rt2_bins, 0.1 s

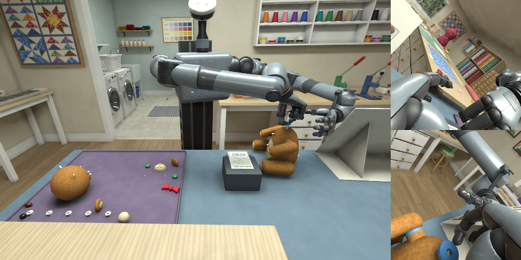R 500 219 178, 9 8 -99, -18 98 6, 13, tips 17 26 108, 26 65 109, 6 45 63, -14 43 57. L 512 276 207, -34 -94 0, -94 34 0, 96, tips 17 31 112, 31 -123 112, 6 -124 114, -20 -124 110. Base. Camera 1067 -293 469, -88 21 -42, 24 97 -2

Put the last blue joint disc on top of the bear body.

0 129 129 129 128 128 128 255 128 128 128 128 128 128 128 128 128 128 128 128 128 128 128 128 128 128 0 128 128 128 128 128 128 128 128 128 128 128 128 128 128 128
